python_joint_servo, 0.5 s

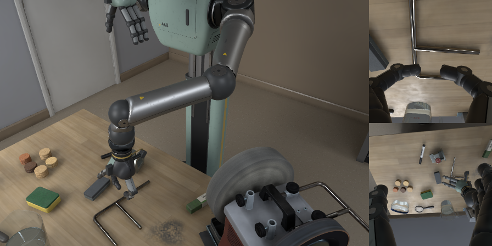R joints 147 9 -107 102 -70 54 94, 411 13 507, 0 0 -100, 0 100 0, 126, tips 0 -75 145, 23 74 147, 0 74 147, -23 74 147. L joints 71 26 -81 65 -76 -19 26, 643 185 77, 12 -2 -99, 14 99 0, 25, tips 0 22 129, 23 -103 129, 0 -21 130, -23 -103 129. Torso joints 816. Camera 1049 759 831, -64 -50 -58, -62 79 0
right.servo_j([2.574, 0.160, -1.869, 1.781, -1.221, 0.939, 1.640])
right.gripper.move(0.126)
right.move_thumb(0.000, -0.075, 0.145)
right.move_index(0.023, 0.074, 0.147)
right.move_middle(0.000, 0.074, 0.147)
right.move_ring(-0.023, 0.074, 0.147)
left.servo_j([1.238, 0.454, -1.418, 1.131, -1.322, -0.330, 0.456])
left.gripper.move(0.025)
left.move_thumb(0.000, 0.022, 0.129)
left.move_index(0.023, -0.103, 0.129)
left.move_middle(0.000, -0.021, 0.130)
left.move_ring(-0.023, -0.103, 0.129)
torso.move(0.816)

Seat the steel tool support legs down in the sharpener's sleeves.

left.servo_j([1.185, 0.476, -1.372, 1.093, -1.197, -0.248, 0.370])
left.move_index(0.023, -0.102, 0.129)
left.move_middle(0.000, -0.020, 0.131)
left.move_ring(-0.023, -0.102, 0.129)
